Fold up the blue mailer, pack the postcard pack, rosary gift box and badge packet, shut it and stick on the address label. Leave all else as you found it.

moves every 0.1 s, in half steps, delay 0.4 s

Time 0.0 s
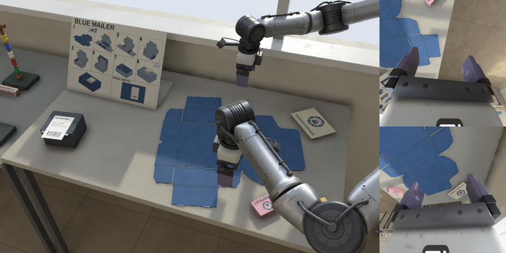C543 R547700518500600500535500594094e622663550 L526698413500600500465500406094e566659342

hold
R500496500 L500496500
R500484500e500484500 L500484500e500484500
R500468500e500466500 L500468500e500466500
R498456500e500456500 L498454500e500456500
R500448500e498456500 L498448500e498456500
R500450500e498458500 L500450500e498456500
R500458500e500458500 L500458500e500458500
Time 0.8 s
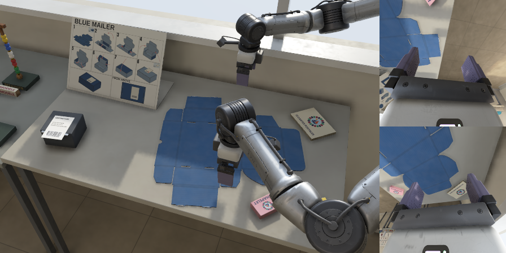C543 R547696518500600500535500594094e622659550 L526694413500600500465500406094e566656342

R500460500e500458500 L502460500e500458500
R500460500e500458500 L502460500e500458500
R500460500e500460500 L500460500e500460500
R500462500e500462500 L498462500e500462500
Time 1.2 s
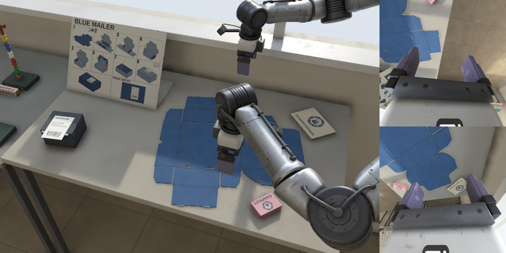C543 R547685518500600500535500594094e622650550 L525683413500600500465500406094e566646342

R500468500e502464500 L500468500e502464500
R500482500e502472498 L500482500e504472500
hold
hold
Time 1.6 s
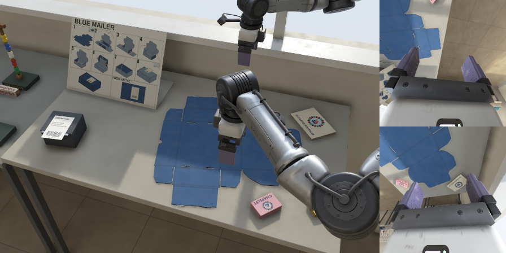C543 R547677518500600500535500594094e622641550 L526675413500600500465500406094e566637342

hold
hold
hold
B502500501
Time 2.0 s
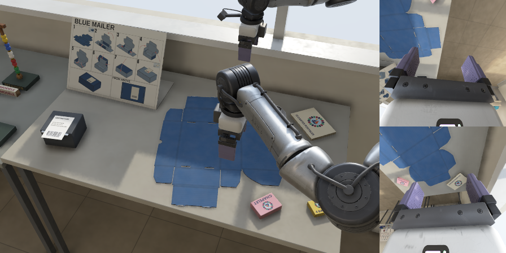C543 R547675518500600500535500594094e622637550 L526673413500600500465500406094e566633342

B506500506
B512500512
B520500519
L498498500 B527500525
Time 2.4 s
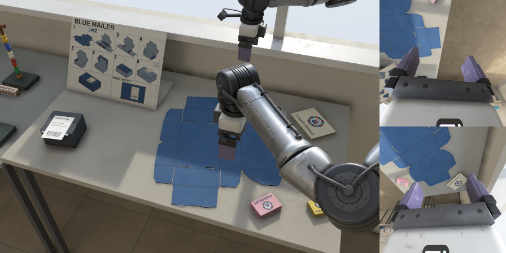C543 R547674518500600500535500594094e622637550 L526672413500600500465500406094e566633342

B533500530
B539499535
B545497540
B550495545
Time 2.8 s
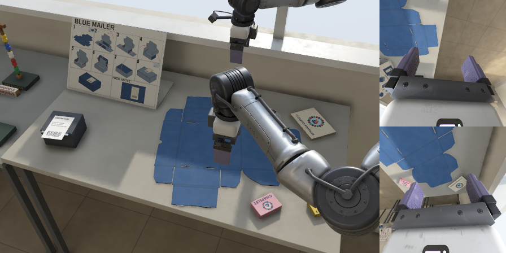C543 R535674515500600500530500595094e608637550 L519672408500600500470500405094e564633340

B555493549
B559490553
B563487556
B566484557
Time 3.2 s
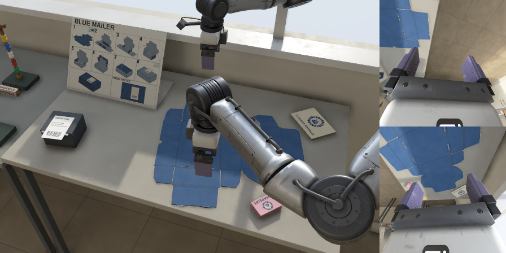C543 R508674506500600500518500598094e576637550 L506672398500600500482500402094e558633335

B566481558
B566477560
B566474561
B564472559
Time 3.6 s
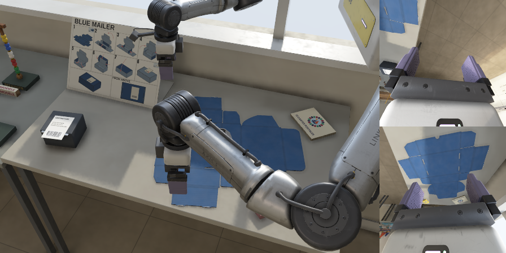C543 R473674492500600500501500600094e533637548 L489672386500600500499500400094e551633333

B561469558
B557467556
B552467554
B548467551
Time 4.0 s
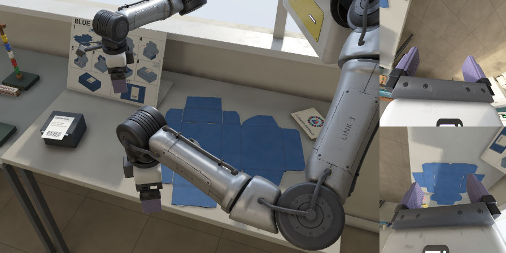C543 R439674476500600500483500599094e488637542 L474672374500600500517500401094e545633334

B543468547
B537470542
B532472538
B527475533
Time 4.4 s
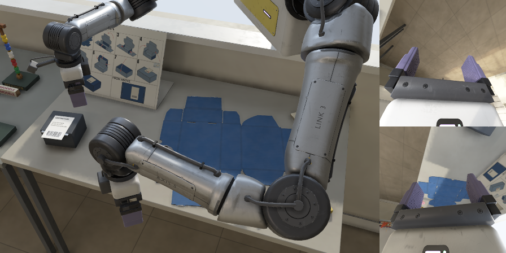C543 R413674462500600500467500594094e450637534 L464672367500600500533500406094e541633339

B521479527
B516483521
B511488515
B506493509
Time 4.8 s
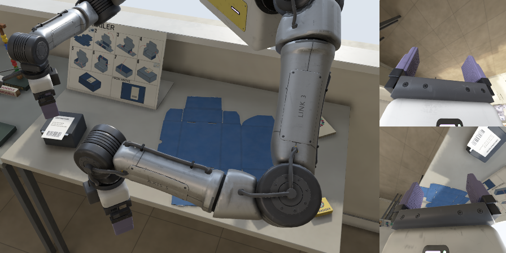C543 R397674451500600500456500590094e425637528 L459672363500600500544500410094e539633345

hold
hold
hold
hold
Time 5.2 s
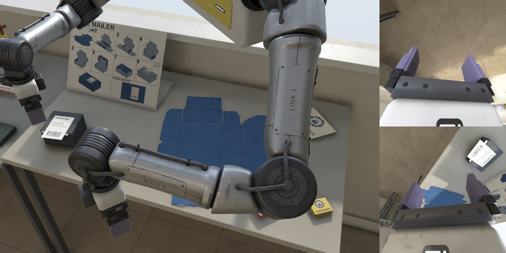C543 R391674447500600500451500587094e416637525 L458672362500600500549500413094e539633348

R529518516500492500460 L533518523500518500460
R559536531500484500460 L566538546500538500460
R575548540500482500460 L584548557500544500460
R570544536500482500500 L579544553500544500500
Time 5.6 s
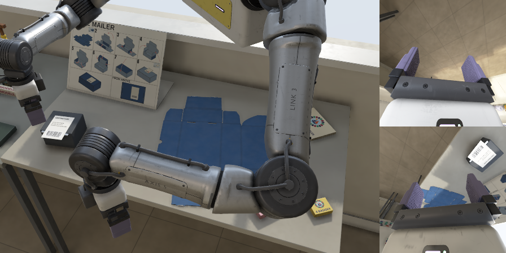C543 R392674447500600500451500587094e416637525 L458672362500600500549500413094e539633348

R566542535501482499460 L575544551501544499460
R569542535501482499460 L578544554501544499460
R570542536500482500460 L579544553500544500460
R568542536500482500460 L579544553500544500460
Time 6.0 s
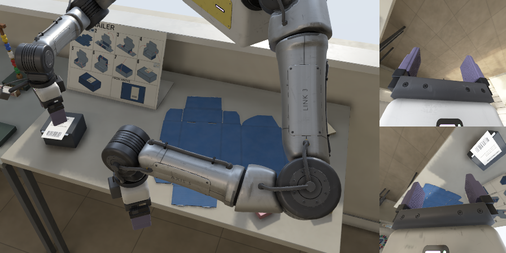C543 R406683454500600500440500580080e420643535 L474681373499600499520500402079e552634347

R568544536500482500460 L578544554501544499460
R568542536500482500460 L577544553501542499460
R569542535501482499462 L578544551500542500466
R569544535501484499500e522510532 L579544553500544500500
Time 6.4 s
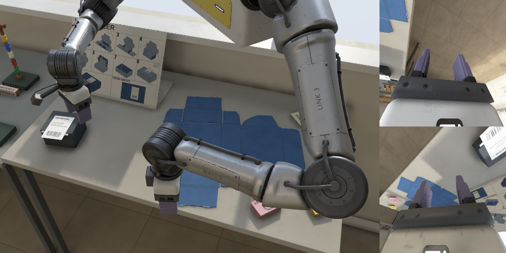C543 R421692462500600500430500571047e426648544 L492691385499600500486500401043e564633348

R569544535499484499500 L579542553500544500500
R568542536499482499500 L577542553500544500500
R568542536500482500500 L577544553501544499500
R569542535500482500500 L578544551501542499500
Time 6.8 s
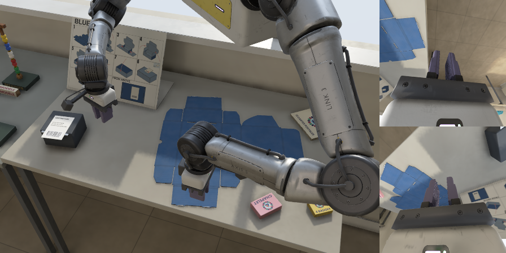C543 R436702470500600500421500561011e431651551 L509701397500600500454500411007e573633350

R569542535500482500500 L578544551500542500500
R569542535500482500500 L578544554500544500500
R569542538500482500500 L578544554500544500500e516518518
R568542536500482500500 L578542551500544500500
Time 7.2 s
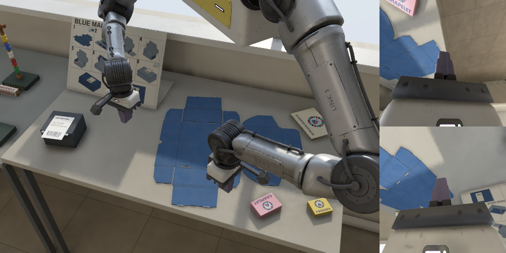C543 R451711478500600500413500550000e438654558 L526711408500600500427500431000e579635354

R568542536500482500500 L578542551500544500500
R569542535500482500500e526510511 L579544553501542499500
R569542535501482499500 L579544553501542499500
R568542533500482500500 L577542553500544500500
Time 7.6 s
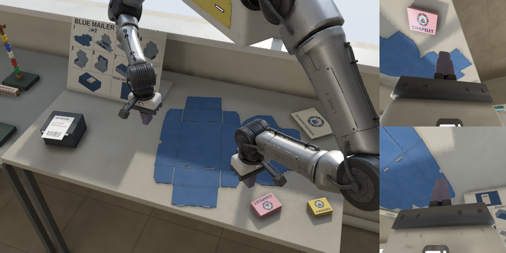C543 R467721486500600500407500537000e444657563 L543720420500600500408500460000e584639358

R569542535500482500500 L577542553500544500500
R571542539500482500500 L578544554500544500500
R568542536500482500500 L578542551500542500500
R563538532500484500500 L572540549500540500500
